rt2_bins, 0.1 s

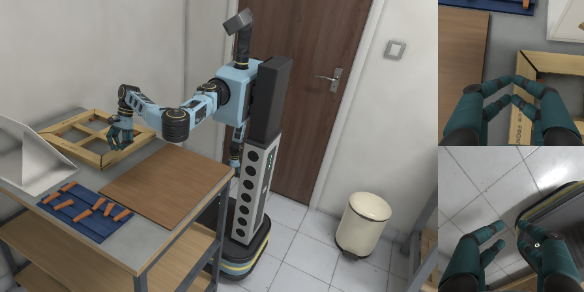R 149 -281 373, 0 0 -100, -83 56 0, 20, tips 19 -18 131, 19 18 131, -19 18 131, -19 -18 131. L 319 504 924, -1 39 -92, 100 10 3, 0, tips 19 10 129, 19 -7 128, -19 -7 128, -19 7 128. Base. Camera -519 1255 1634, 39 -75 -53, -86 -50 8

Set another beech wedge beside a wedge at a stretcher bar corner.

0 128 128 128 128 128 128 210 128 128 128 128 128 128 128 128 128 128 128 128 119 144 128 131 129 130 229 128 128 128 128 128 128 128 128 128 128 128 128 128 128 128
